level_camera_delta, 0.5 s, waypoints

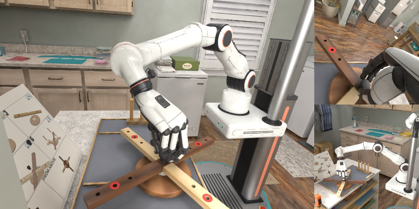R 46 347 465, 0 100 0, 86 0 -51, 25, tips 21 41 177, 34 85 178, 9 90 178, -14 57 93, -30 55 84. Camera 448, 2 39 92, 100 -6 0

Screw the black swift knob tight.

R501500498500586500482t504535488i497484495m500483493r500500492l501501493
